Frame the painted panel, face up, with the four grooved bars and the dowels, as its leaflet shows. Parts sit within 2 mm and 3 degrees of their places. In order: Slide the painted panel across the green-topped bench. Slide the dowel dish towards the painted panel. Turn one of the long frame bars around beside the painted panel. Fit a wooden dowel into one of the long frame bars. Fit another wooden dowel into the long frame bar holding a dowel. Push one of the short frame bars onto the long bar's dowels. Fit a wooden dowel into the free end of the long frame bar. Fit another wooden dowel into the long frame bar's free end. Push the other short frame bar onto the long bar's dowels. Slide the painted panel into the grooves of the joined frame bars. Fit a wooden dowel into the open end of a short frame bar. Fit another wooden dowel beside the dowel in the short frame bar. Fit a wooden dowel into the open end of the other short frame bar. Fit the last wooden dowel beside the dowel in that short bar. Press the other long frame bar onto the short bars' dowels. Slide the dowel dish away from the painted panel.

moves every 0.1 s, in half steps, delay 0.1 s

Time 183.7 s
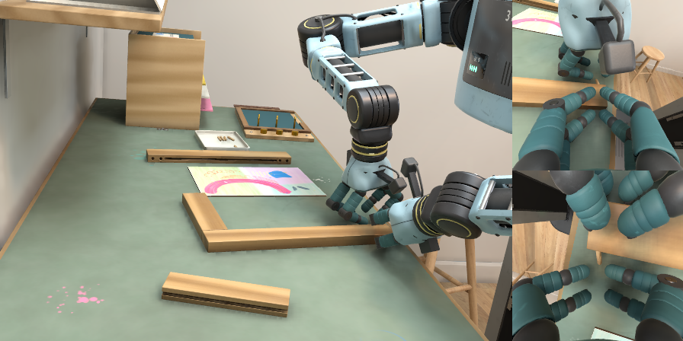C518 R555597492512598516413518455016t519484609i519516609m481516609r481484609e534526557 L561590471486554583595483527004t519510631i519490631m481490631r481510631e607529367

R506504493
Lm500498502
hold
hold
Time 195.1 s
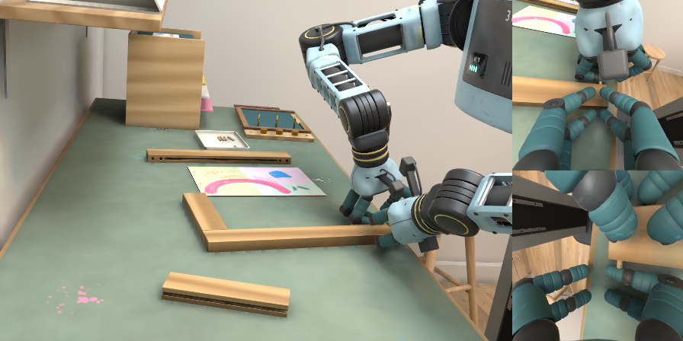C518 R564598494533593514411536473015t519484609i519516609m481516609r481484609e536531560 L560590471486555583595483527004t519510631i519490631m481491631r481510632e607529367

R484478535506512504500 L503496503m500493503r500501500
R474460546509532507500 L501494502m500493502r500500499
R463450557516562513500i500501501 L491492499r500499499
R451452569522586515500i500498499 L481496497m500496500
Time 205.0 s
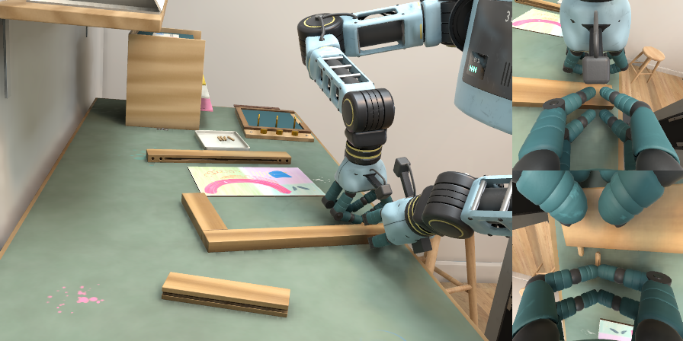C518 R552598495510597523406517470000t519494609i519507609m481506609r481494609e533525555 L558590470486553583595483527004t519510631i519490631m481490631r481510631e605529368

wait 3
Lm500498502
R501500502
R502500504
Lm500497501
hold
hold
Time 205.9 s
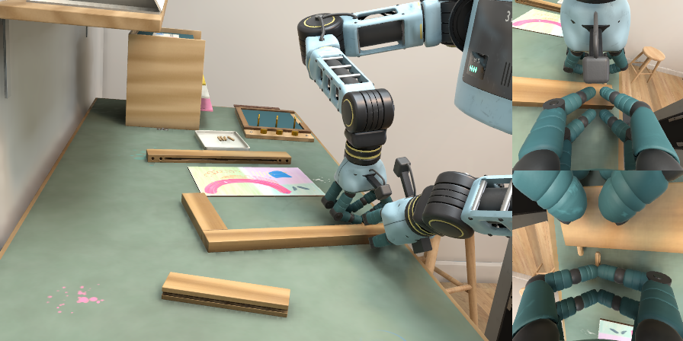C518 R551598495511597523406517470000t519494609i519507609m481506609r481494609e533526555 L558590470486554583595483527004t519510631i519490631m481490632r481510631e606529368

hold
R502494499500498500500
R503490497 L502502504m500497500
R504488494
R504492494
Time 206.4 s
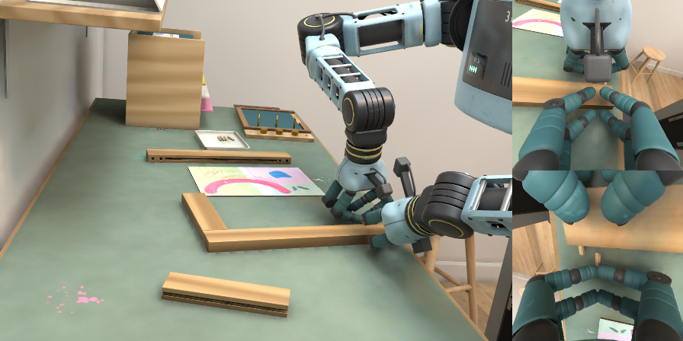C518 R552597495510597523406518470000t519494609i519507609m481506609r481494609e533525555 L558590470486554583595483527004t519510631i519490631m481490631r481510631e605529368

L502500504
hold
hold
hold
hold
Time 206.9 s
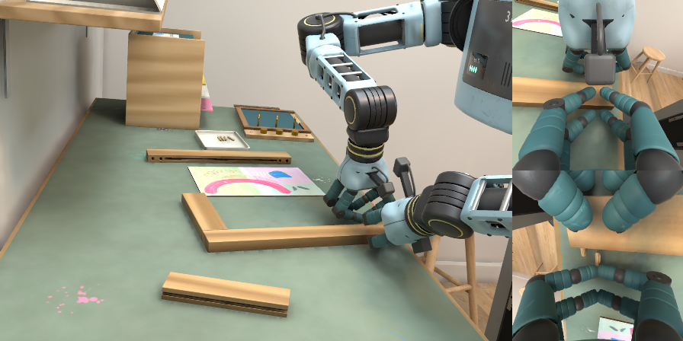C518 R552596494510597524406518469000t519494609i519507609m481506609r481494609e533525554 L558590471486554583595483527004t519510631i519490631m481490631r481510631e605529368

R501500497498498501500
R503500492498496501500 Lm500498502
R504500489
R504500489
R504500489
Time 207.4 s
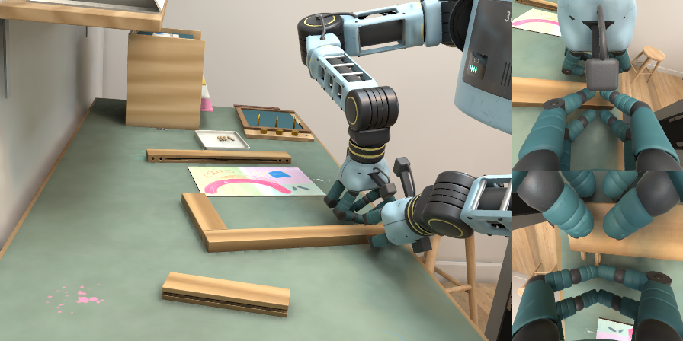C518 R552596492510597523407517468000t519494609i519507609m481506609r481494609e533525553 L558590470486554583595483527004t519510631i519490631m481490631r481510631e605529368

R504500489
R506500489 Lm500497501
R507500491
Rt500504497i500493494m500494495r500506495
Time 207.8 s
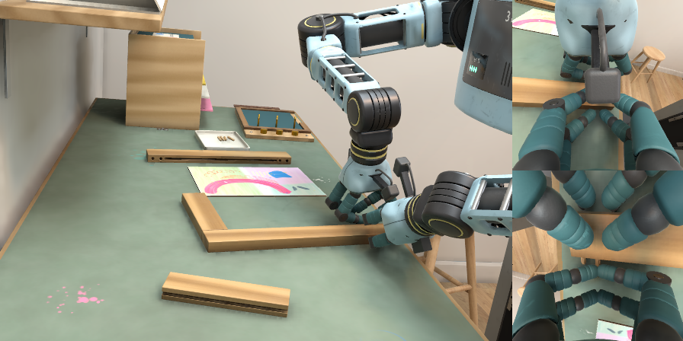C518 R553596491510597523407517468000t519494609i519507609m481506609r481494609e533525551 L558590470486554583595483527004t519510631i519490631m481490631r481510631e605529368

R504500494t500505496i500492493m500493494r500507494
R503500497t500506496i500490492m500492493r500509493
Rt500506495i500489490m500491492r500510492
Rt500507494i500488489m500490491r500511491
Rt500508493i500487488m500489490r500512490
Rt500508494m500489491
Lm500496501
hold
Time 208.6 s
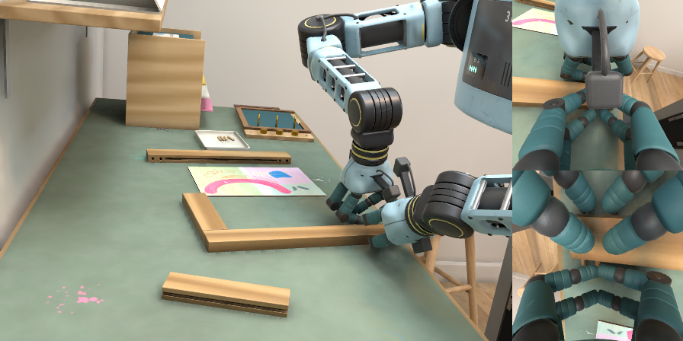C518 R553596490510597523407517468000t519494609i519507609m481505608r481495608e533526550 L558590470486554583595483527004t519510631i519490631m481490631r481510631e605529368

hold
Rt500504497i500493495m500494496r500506496
Rt500499500i500499500m500500499r500499500
Rt500498500i500502500m500502500r500498500
Rt500495500i500505500m500504500r500496500
Rt500491500i500511500m500508500r500491500
Ri500508500m500508500
Lm500496502
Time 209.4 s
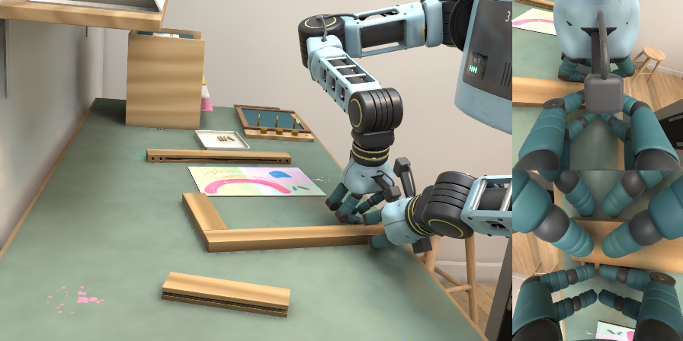C518 R553596489510597523407517468006t519489609i519511609m481510609r481490609e533526550 L558590470486554583595483527004t519510631i519490631m481490631r481510631e605529368

hold
hold
hold
R498498512
R494498527 Lm500497502
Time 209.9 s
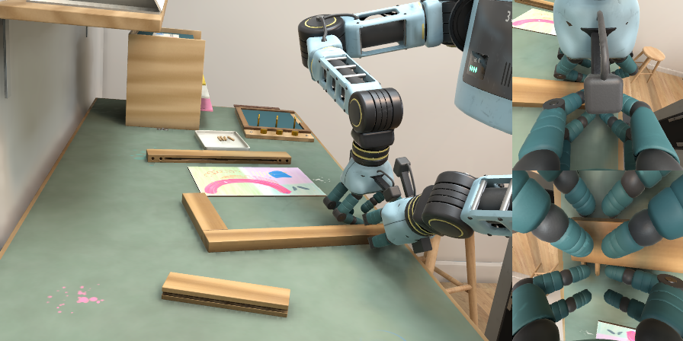C518 R553596490510597523407517468015t519484609i519516609m481516609r481484609e533526550 L558590470486554583595483527004t519510631i519490631m481490631r481510631e605529368

R494498537498500496500
R501502537497502488500
R511504530494504481500
R520508522494506476500
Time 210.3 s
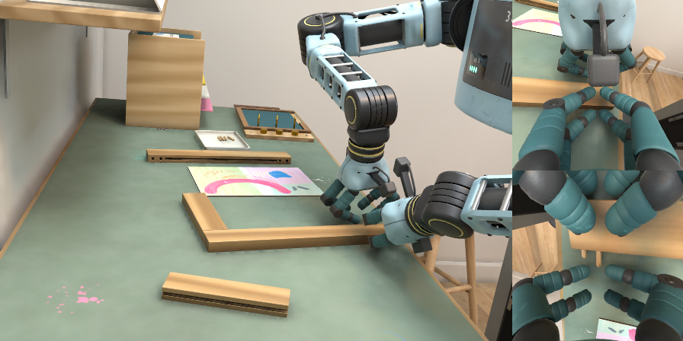C518 R552596493511597523407518468015t519484609i519516609m481516609r481484609e533525555 L558590470486554583595483527004t519510631i519490631m481490631r481510631e605529368

R527508517493508473500 Lm500496501
R528510514492508471500
R524508511492506475500
hold
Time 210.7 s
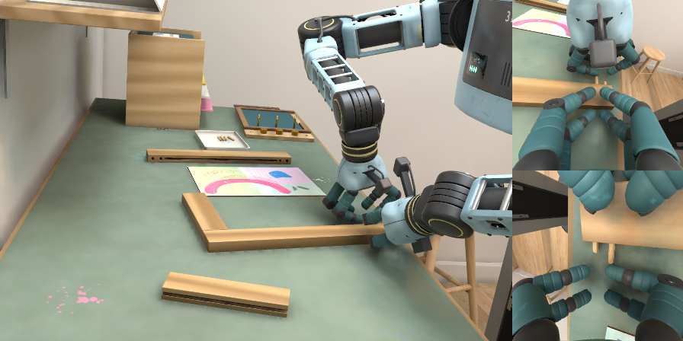C518 R556598496525595518409530470015t519484609i519516609m481516609r481484609e535527561 L558590471486554583595483527004t519510631i519490631m481490631r481510631e605529368

hold
hold
hold
Ri500501501
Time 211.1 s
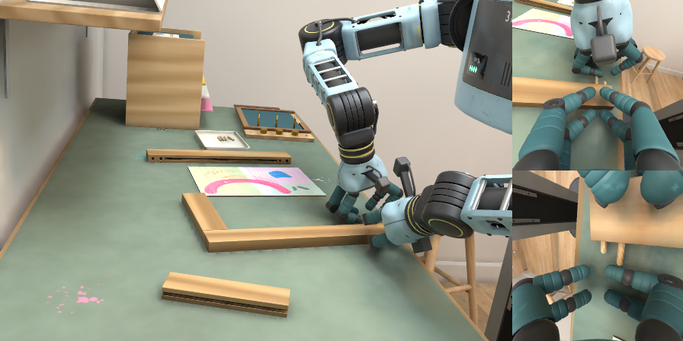C518 R558598497532593515411535471014t519484609i519515608m481516609r481484609e536529563 L558590471486554583595483527004t519510631i519490631m481490631r481510631e605529368

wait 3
R501500502i500502501 Lm500497501
R501500497 L500502504
R502500490 L499502507
R504500485i500502502 L499500509
R507500482 L498500512m500496501
R509500481
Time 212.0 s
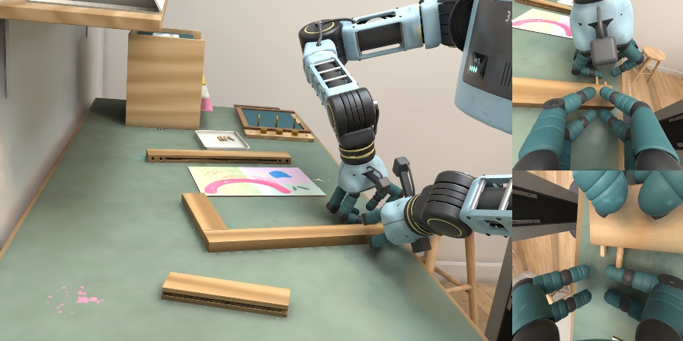C518 R558598496532593516411535471015t519484609i519516608m481516609r481484609e535529562 L558590471486554583595483527004t519510631i519490631m481491631r481510631e605529368

R510500478500500500500 L499500513
R509500476 L498500516
R509500476 Lm500495502
R508500479i500503502 L497500519
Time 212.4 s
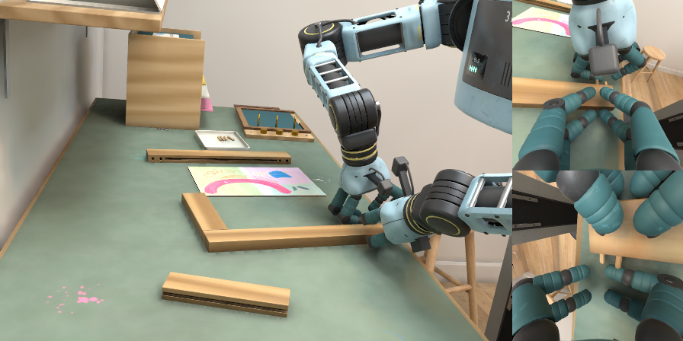C518 R558598494532593515411535472014t519484609i519515609m481516609r481484609e535529560 L558590471486555583595483527004t519510631i519490631m481491630r481510631e605529368

Lm500495503
R507500486 Lr500500501
Ri500504503
Lm500494504
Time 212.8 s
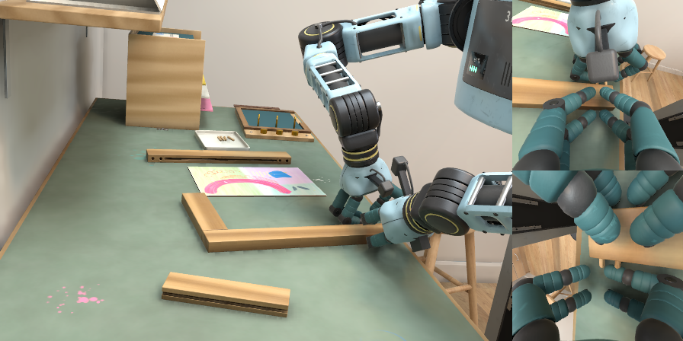C518 R559598493532593515410535473014t519484609i519515608m481516609r481484609e535530559 L557590471487555582595483527004t519510631i519490631m481491630r481510630e604529368

L499500518
hold
L499500518
Lm500493504
Ri500505503
L499500518r500499501
L501500508m500492504
L506500498m500492505
R508500483 L508500488
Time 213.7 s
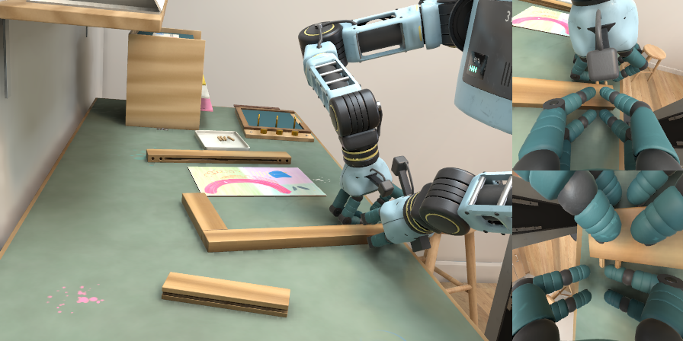C518 R559598493532593514410535473015t519484609i519516609m481516609r481484609e535530559 L558590471486555582595483527004t519510631i519490631m481491631r481510631e605529368

R509502481 L510500483m500492504
R506502484502496499500i500505503
R505502491 L506498493r500500499
R500502504 L498474494494500502500
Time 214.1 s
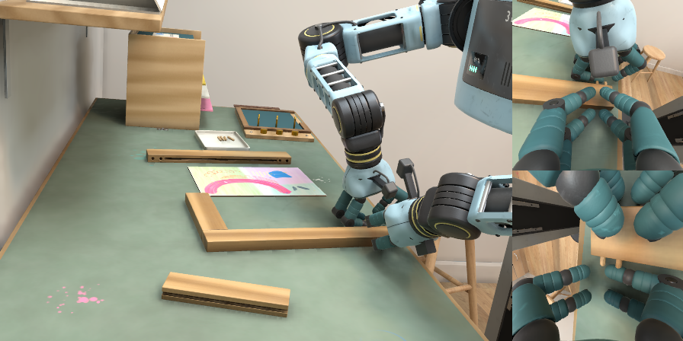C518 R560598491532593515411535472015t519484609i519516609m481516609r481484609e535530557 L559590468486554583595483527004t519510631i519490631m481489633r481510632e607527367

R496498517501498502500i500505504 L486442493488500503500m500494501
R495480524495498513500 L455410491475500507500
R498460525489498524500 L428394494465500509500m500501498
R499442522484500533500i500502502 L419394500455498511500m500505497
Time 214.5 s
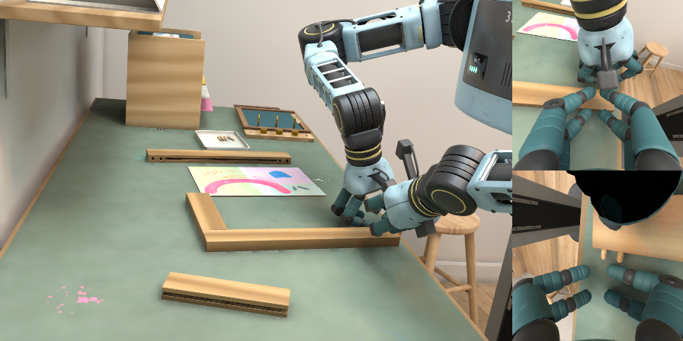C518 R559597492531594515411534471017t519484609i519518610m481516609r481484609e535529558 L556584466485558580595486528004t519510631i519490631m481484634r481509631e608524366

R501432517482500538500i500497498 L430406504453496512500m500506497
R503430516482500540500i500496497 L454434504463496509500
R502432514482500538500
R503450512486500528500 Lm500501500
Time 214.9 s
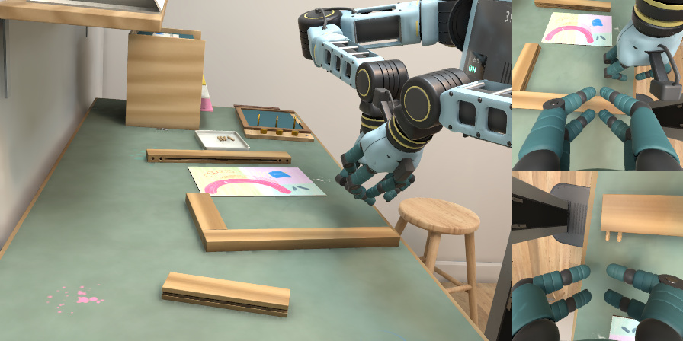C518 R558587495510599504406510469016t519484609i519517610m481516609r481484609e534523565 L545568466481575563595498530004t519510631i519490631m481489631r481509631e598522367

hold
hold
hold
hold
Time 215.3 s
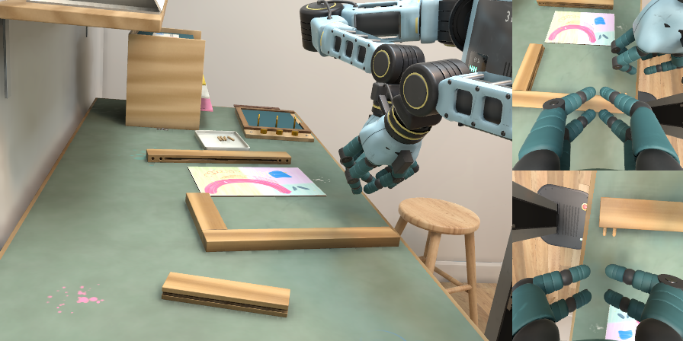C518 R558582496500600499405500468015t519484609i519516609m481516609r481484609e534519568 L544567466480577561595500531004t519510631i519490631m481490631r481509631e596522368

hold
Rt500499501m500501501
Rt500494508i500505507m500506508r500494508
Rt500480518i500520518m500521519r500479518
Rt500464521i500538522m500538522r500461522
Rt500459513i500539515m500539515r500461515
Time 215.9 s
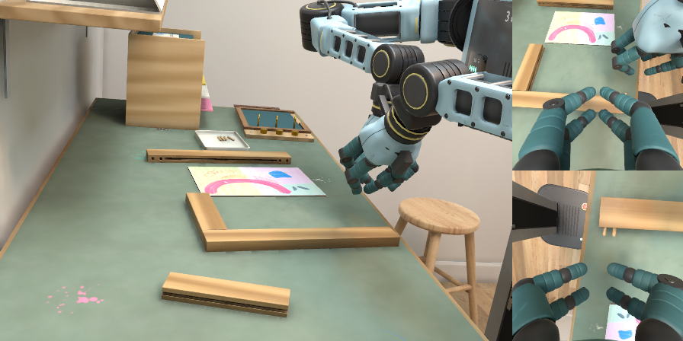C518 R558582496500600500405500468029t519476618i519522617m481522617r481478617e534519568 L544567466480576561595500531004t519510631i519490631m481490631r481509631e596522368

Rt500473505i500532505m500532505r500468505
Rt500485499
hold
hold
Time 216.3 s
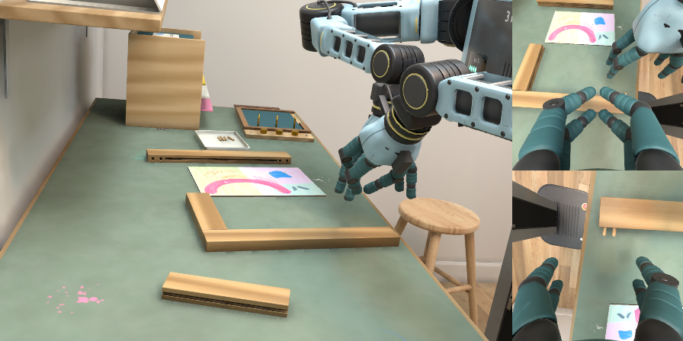C518 R558582496500600500405500468110t519436632i519563632m481563632r481437632e534519568 L544567466480576561595500531004t519510631i519490631m481490631r481509631e596522368

B500501500
B500507500
B500518500
B499532500
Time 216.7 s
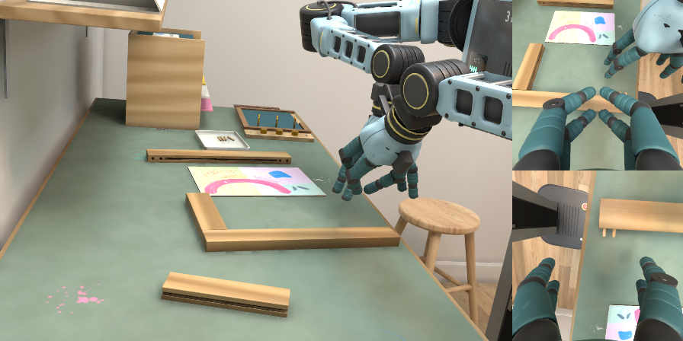C518 R558582495500600499405500468111t519434631i519566631m481566631r481434631e535519567 L544567465480577561595500531004t519510631i519490631m481490631r481509631e596522367

B499544501
B499553501
B499559501
B498561500
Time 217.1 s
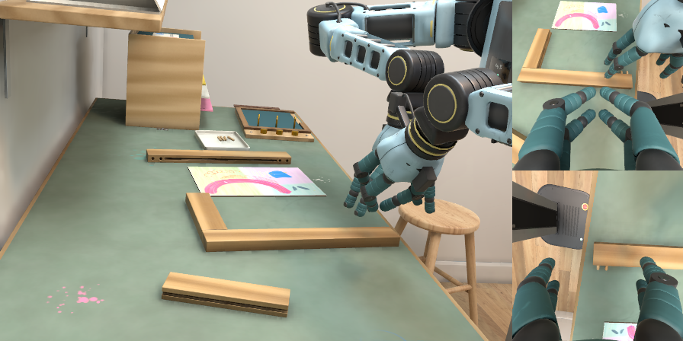C518 R561582475500600500405500468111t519434631i519566631m481566631r481434631e537519551 L547567445480576561595500531004t519510631i519490631m481490631r481509631e599522351

B498560500
B498557500
B499550501
B499540501
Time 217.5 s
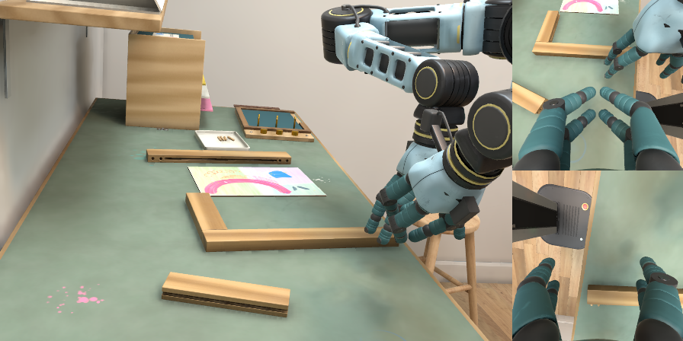C518 R565582451500600500405500468111t519434631i519566631m481566631r481434631e541519526 L551567421480576561595500531004t519510631i519490631m481490631r481509631e603522326

B500528501
B500515500
hold
hold
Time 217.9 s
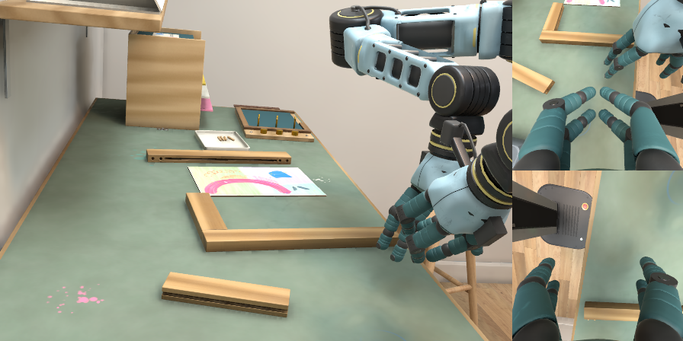C518 R567582440500600500405500468111t519434631i519566631m481566631r481434631e543519514 L553568410480576562595500531004t519510631i519490631m481490631r481509631e604522313

hold
hold
hold
hold
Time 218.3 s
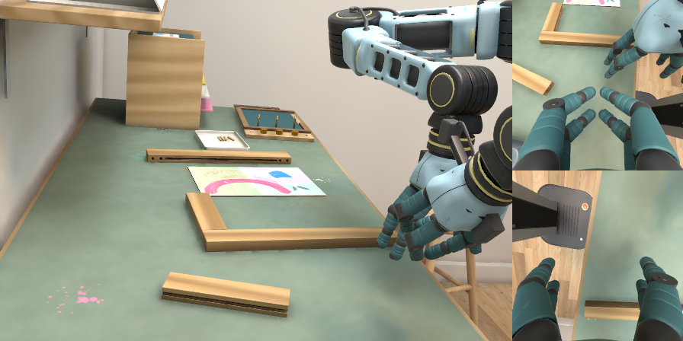C518 R567582442500600499405500468111t519434631i519566631m481566631r481434631e543519514 L553567412480577561595500531004t519510631i519490631m481490631r481509631e605522314

hold
hold
R478484494500526500500t500508500i500493500m500493500r500507500
R452470484500556500500t500512500i500488500m500488500r500512500
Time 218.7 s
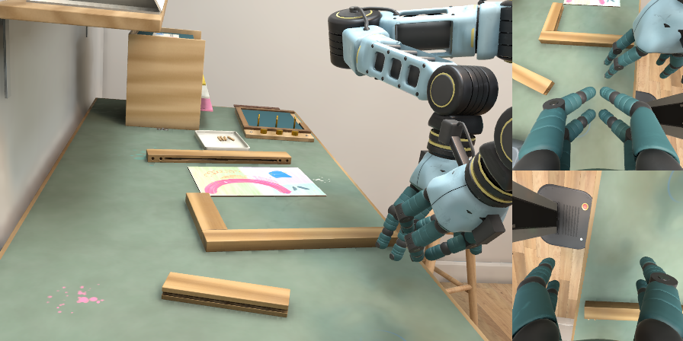C518 R567582441500600500405500468111t519434631i519566631m481566631r481434631e543519514 L553567411480576561595500531004t519510631i519490631m481490631r481509631e605522313

R416464471500588500500t500512500r500511500
R386470462500608500500t500512500i500490499m500490499r500511499
R358480452500618500500t500512500i500490499m500490499r500511499
R340490447500622500500t500512500i500489500m500489500r500511500
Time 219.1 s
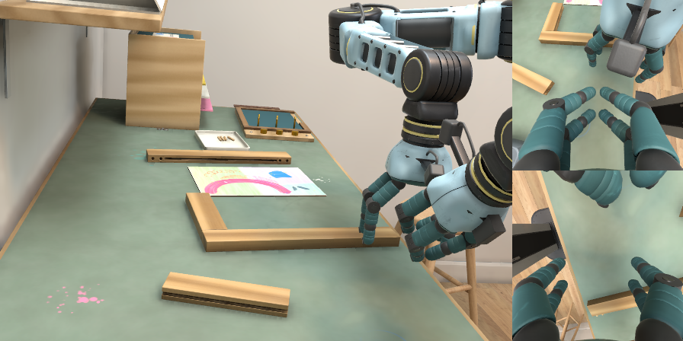C518 R553577437501600500401501513085t519450631i519552631m481553631r481448631e542518513 L553567411480576561595500531004t519510631i519490631m481490631r481509631e605522313

R328498443501624502500t500505500i500488500m500488500r500511500
R325504442499624503500t500505500i500495500m500495500r500505500
R328510443500622504500i500495500m500496500r500505500
R337514446500620504500t500504500i500495500m500495500r500505500
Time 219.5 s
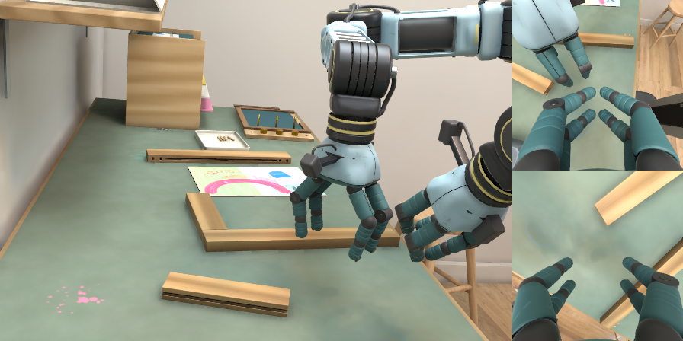C518 R530577429502600500424501566067t519459631i519542631m481542631r481458631e541518504 L553567411480577561595500531004t519510631i519490631m481490631r481509631e605522313

R358518454500614504500t500512499i500481498m500481498r500519498
R381520462500606504500t500504500i500494500m500494500r500506500
R409524471500590504500t500497500i500503500m500503500r500496500
R432526479500572504500
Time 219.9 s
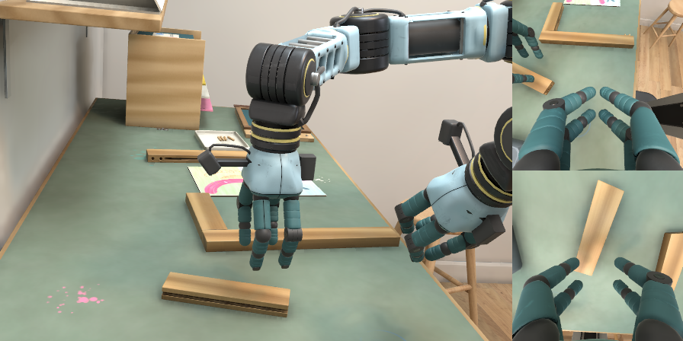C518 R505580420502600500484500599048t519467631i519531631m481532631r481469631e540519489 L553568411480577561595500531004t519510631i519490631m481490631r481509631e605522313

R460520487500548504500r500494500
Ri500503500
hold
hold
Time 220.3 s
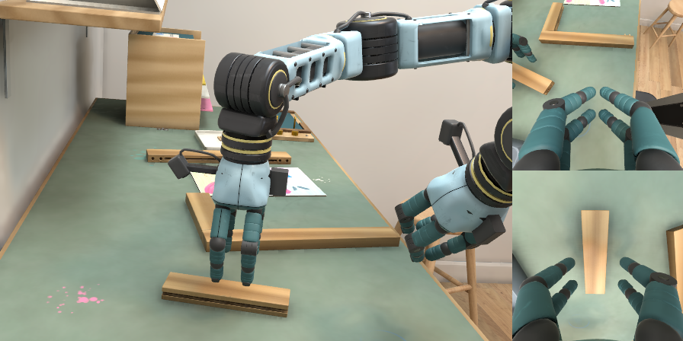C518 R498583418501600500510500599060t519462631i519538631m481539631r481462631e542520480 L553567411480576561595500531004t519510631i519490631m481490631r481509631e605522313

hold
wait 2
R494514501
R488530497498502501500
R488542497
